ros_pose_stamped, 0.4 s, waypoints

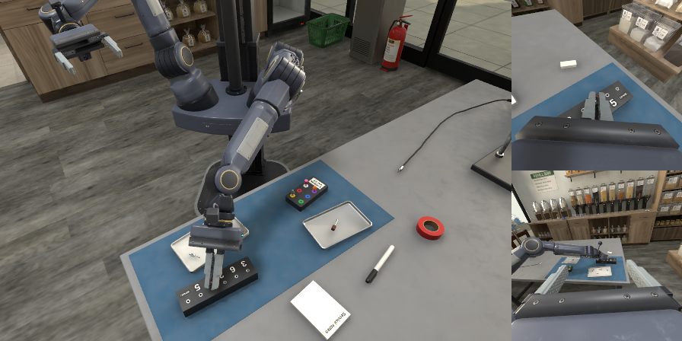R 443 -246 378, 64 74 -22, 75 -66 -3, 110. L 826 92 52, 78 -2 -62, -3 -100 0, 5. Camera 1159 259 701, -73 -12 -68, -12 99 -4
right_pose: {position: {x: 0.4429, y: -0.2459, z: 0.3776}, orientation: {x: -0.714, y: -0.317, z: -0.564, w: 0.268}}
right_gripper: {position: 0.1100}
left_pose: {position: {x: 0.8261, y: 0.0921, z: 0.0517}, orientation: {x: 0.900, y: -0.012, z: 0.436, w: 0.008}}
left_gripper: {position: 0.0054}

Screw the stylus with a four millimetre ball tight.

right_pose: {position: {x: 0.4426, y: -0.2454, z: 0.3782}, orientation: {x: -0.714, y: -0.317, z: -0.565, w: 0.268}}
left_pose: {position: {x: 0.8268, y: 0.0934, z: 0.0512}, orientation: {x: 0.877, y: -0.200, z: 0.426, w: 0.096}}
left_gripper: {position: 0.0033}
